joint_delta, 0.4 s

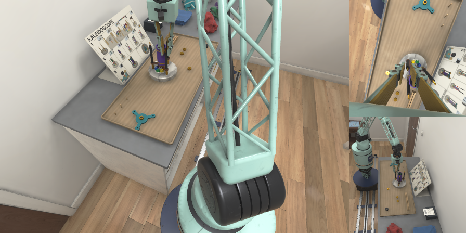R joints 22 31 107 0 41 -152, 697 -277 198, 0 -1 -100, 77 64 0, 22. Torso joints 79. Base. Camera 38 166 718, 46 -35 -82, -61 -79 0

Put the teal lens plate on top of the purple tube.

R497468483500550503500 B500500500
